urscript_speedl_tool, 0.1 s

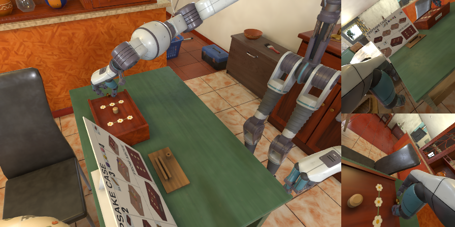R -294 599 806, -3 96 28, -100 -5 7, 17, tips 22 31 153, 23 84 155, 9 54 93. L 387 590 333, 0 100 0, 96 0 28, 33, tips 21 -21 153, 22 -95 154, 9 -54 93. Base. Camera 695, 0 67 74, 100 0 0

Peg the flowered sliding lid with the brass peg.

speedl(in_tool([-0.007, 0.000, -0.028, 0.00, 0.00, 0.00]), a=5) # right
rq_move(218) # right
set_thumb([0.000, 0.000, 0.000]) # right
set_index([0.000, 0.000, 0.000]) # right
set_middle([0.000, 0.000, 0.000]) # right
speedl(in_tool([0.000, 0.000, 0.000, 0.00, 0.00, 0.00]), a=5) # left
rq_move(185) # left
set_thumb([0.000, 0.000, 0.000]) # left
set_index([0.000, 0.000, 0.000]) # left
set_middle([0.000, 0.000, 0.000]) # left
set_base([0.000, 0.000, 0.00])
